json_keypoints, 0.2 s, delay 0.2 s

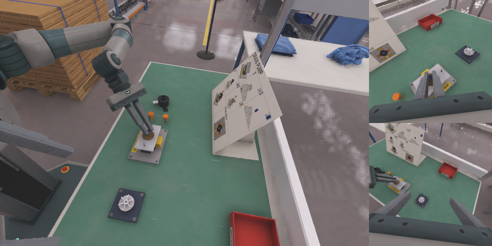R 528 -127 318, 54 25 -80, 42 -91 0, 128. L 557 183 94, 57 -35 -74, -52 -85 0, 13. Base. Camera 714 -188 590, -4 66 -75, 98 16 8
{"right": {"points": [463.6, -157.5, 414.7, 496.6, -60.1, 318.3, 559.3, -194.1, 317.9]}, "left": {"points": [488.1, 224.7, 183.6, 548.1, 168.7, 94.5, 565.1, 196.7, 94.4]}, "base": [0.0, 0.0, 0.000]}

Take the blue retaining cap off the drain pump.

{"right": {"points": [462.6, -157.3, 415.2, 495.7, -59.8, 318.9, 558.4, -193.8, 318.4]}, "left": {"points": [487.6, 224.7, 191.6, 551.1, 174.1, 102.7, 561.5, 191.2, 102.7]}, "base": [0.0, 0.1, 0.000]}
